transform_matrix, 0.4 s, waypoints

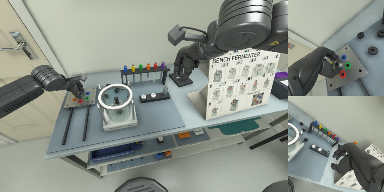R 414 -220 1054, 0 0 -100, 100 -9 0, 19, tips 15 30 125, 23 63 125, 6 64 126, -10 40 66, -21 39 60. L 611 217 847, 0 0 -100, -100 0 0, 18, tips 14 -31 124, 24 -64 125, 6 -64 124, -10 -40 64, -21 -39 57. Base. Head -13 41. Camera 132 -19 1303, 65 -16 -74, -22 -98 3
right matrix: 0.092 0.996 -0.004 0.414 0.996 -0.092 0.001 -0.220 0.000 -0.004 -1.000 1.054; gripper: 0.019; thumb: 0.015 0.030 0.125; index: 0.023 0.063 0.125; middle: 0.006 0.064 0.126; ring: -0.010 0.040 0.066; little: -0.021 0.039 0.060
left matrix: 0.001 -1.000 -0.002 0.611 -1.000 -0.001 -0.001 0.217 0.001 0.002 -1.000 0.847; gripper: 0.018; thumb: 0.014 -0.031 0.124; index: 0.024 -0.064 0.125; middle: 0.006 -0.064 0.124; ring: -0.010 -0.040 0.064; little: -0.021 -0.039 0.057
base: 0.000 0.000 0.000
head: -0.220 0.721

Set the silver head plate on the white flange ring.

right matrix: 0.095 0.995 -0.003 0.414 0.995 -0.095 0.002 -0.221 0.002 -0.003 -1.000 1.054; gripper: 0.020; index: 0.024 0.063 0.125; ring: -0.010 0.040 0.065
left matrix: 0.007 -1.000 0.000 0.611 -1.000 -0.007 0.006 0.217 -0.006 0.000 -1.000 0.849; gripper: 0.003; thumb: 0.019 -0.050 0.116; index: 0.022 -0.051 0.121; middle: 0.006 -0.055 0.120; ring: -0.010 -0.040 0.059; little: -0.021 -0.040 0.054
base: 0.000 0.000 0.001
head: -0.217 0.721
